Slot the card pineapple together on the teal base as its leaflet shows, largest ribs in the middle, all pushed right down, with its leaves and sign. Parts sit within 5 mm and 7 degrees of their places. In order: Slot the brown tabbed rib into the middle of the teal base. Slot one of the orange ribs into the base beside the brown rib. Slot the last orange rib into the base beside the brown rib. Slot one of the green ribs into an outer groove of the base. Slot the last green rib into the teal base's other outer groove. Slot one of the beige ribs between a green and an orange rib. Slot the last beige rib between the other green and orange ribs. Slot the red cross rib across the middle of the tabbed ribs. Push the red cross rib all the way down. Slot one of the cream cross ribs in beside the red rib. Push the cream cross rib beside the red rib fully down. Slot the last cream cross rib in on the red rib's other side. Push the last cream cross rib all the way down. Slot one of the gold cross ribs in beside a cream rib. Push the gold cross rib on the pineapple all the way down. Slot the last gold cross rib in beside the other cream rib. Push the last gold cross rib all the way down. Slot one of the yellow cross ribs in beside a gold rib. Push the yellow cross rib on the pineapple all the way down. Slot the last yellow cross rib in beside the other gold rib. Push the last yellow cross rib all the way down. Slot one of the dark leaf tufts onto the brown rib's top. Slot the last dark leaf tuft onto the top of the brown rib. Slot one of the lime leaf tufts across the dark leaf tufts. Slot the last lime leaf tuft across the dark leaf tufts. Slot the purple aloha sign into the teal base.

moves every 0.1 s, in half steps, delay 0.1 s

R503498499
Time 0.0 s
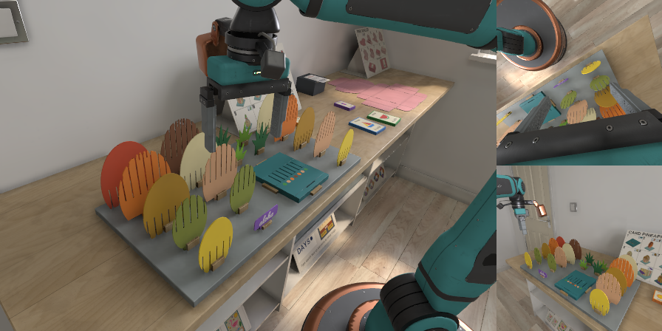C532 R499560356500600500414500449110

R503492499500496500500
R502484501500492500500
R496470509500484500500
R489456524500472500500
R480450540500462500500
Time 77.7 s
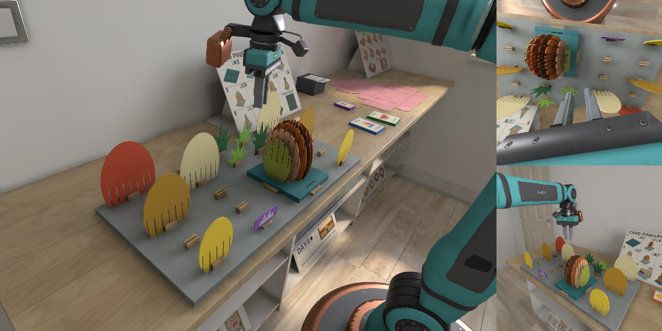C532 R506568421500600500466500406020

R387486465500452500500
R389490465500452500500
R390492463500452500500
R390496463497452501500
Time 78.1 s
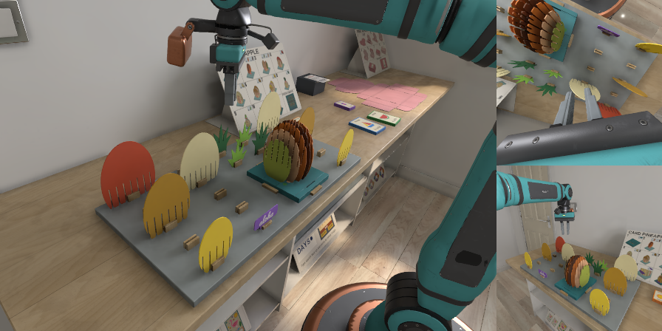C532 R488566416500600501492501400020

R390500463497452501500
R389504465499450502500
R389506465499450502500
R390510463499452502500
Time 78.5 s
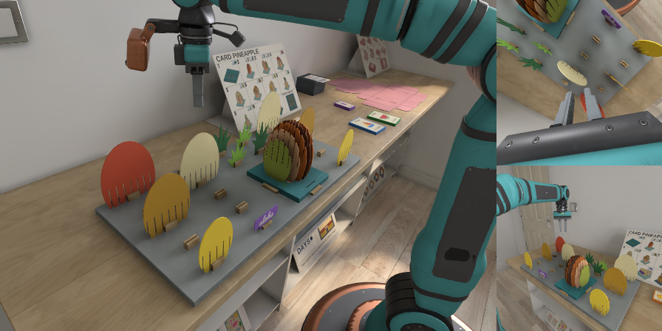C532 R468567410500600500522500402020

R392514464499452502500
R392518464499452502500
R393524467500452500500
R395530468500452500500
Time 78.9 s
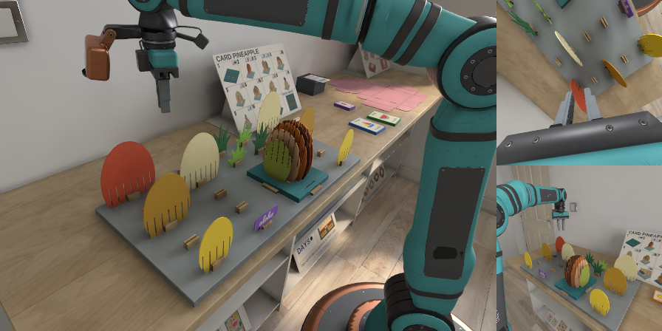C532 R450569405500600500547500412020

R401540468500452500500
R411548470499454502500
R430552477499460502500
R453552484499468502500
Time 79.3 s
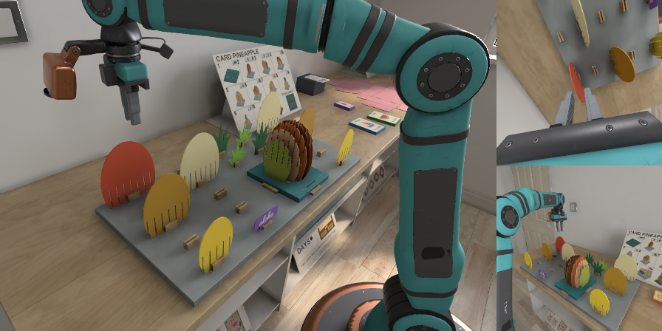C532 R437576401500600500566500424020

R472544489499476502500
R488530493
R496518499500492500500
R500508500
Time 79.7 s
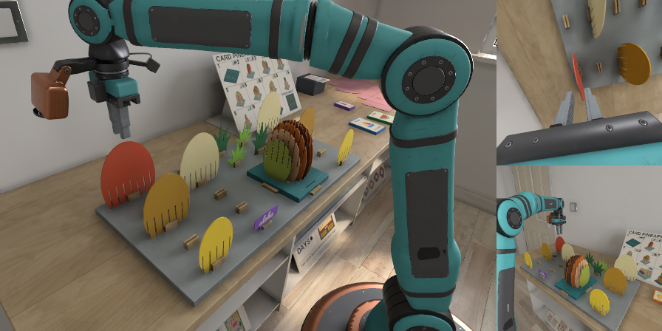C532 R432583400500600500575500433020

hold
hold
hold
R503508499
R504518500
